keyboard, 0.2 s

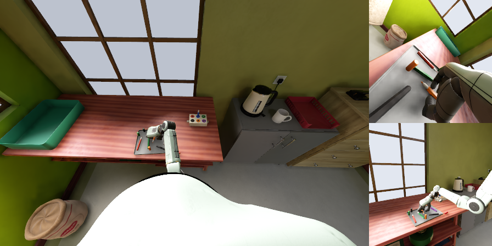R -231 841 504, -4 97 22, -99 -6 11, 11, tips 22 35 129, 23 78 131, 8 53 89, -14 48 80. Camera 1650, 0 79 62, 100 0 0

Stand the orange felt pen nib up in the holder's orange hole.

> d2 f3 s1 x1
